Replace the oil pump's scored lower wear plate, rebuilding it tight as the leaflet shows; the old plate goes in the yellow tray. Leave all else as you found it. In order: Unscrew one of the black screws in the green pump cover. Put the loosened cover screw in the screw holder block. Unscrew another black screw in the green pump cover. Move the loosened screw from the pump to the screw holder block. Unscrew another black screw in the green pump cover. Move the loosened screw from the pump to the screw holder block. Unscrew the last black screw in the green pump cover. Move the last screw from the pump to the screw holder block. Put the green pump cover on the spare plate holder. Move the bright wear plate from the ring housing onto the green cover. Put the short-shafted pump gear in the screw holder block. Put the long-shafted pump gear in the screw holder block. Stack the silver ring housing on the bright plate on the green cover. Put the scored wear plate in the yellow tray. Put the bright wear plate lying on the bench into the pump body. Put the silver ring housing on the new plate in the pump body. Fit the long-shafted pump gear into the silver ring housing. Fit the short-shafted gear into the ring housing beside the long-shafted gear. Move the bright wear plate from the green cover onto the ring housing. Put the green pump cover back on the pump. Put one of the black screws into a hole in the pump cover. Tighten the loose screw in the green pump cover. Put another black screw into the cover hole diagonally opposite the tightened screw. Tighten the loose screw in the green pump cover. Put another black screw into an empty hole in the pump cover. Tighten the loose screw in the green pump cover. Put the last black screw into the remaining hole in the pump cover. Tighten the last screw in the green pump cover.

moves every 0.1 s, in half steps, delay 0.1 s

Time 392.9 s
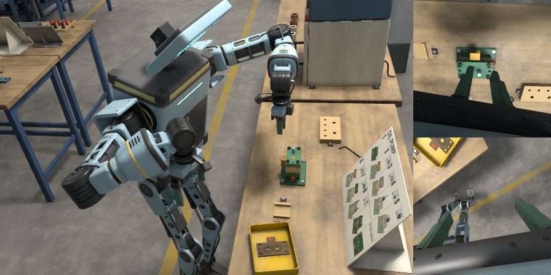C536 R464724488500600501448501415110e393696471 L547752591500600500540500591030e557690667

hold
hold
hold
hold
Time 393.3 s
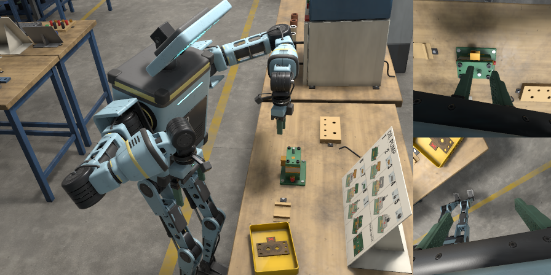C536 R464724488500600501448501415110e393696471 L547752591500600500540500591030e557690667

done
